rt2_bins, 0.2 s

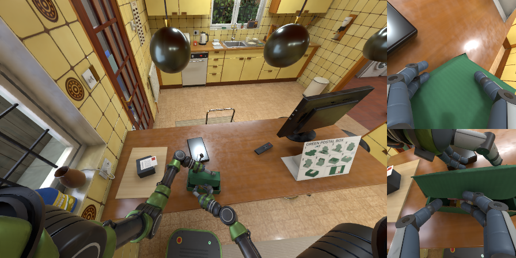R 383 -24 119, 76 25 -60, 16 -97 -20, 35, tips 0 -26 145, 12 28 147, -12 25 147. L 503 -69 102, 17 -64 -75, -59 -67 44, 85, tips 0 52 146, 12 -51 147, -12 -49 147. Base. Camera 112 5 939, 68 4 -74, 6 -100 0

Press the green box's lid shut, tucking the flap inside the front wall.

0 128 128 128 128 129 128 183 128 128 128 128 127 128 128 128 128 128 128 128 128 128 128 114 128 128 128 128 128 128 128 127 128 128 128 128
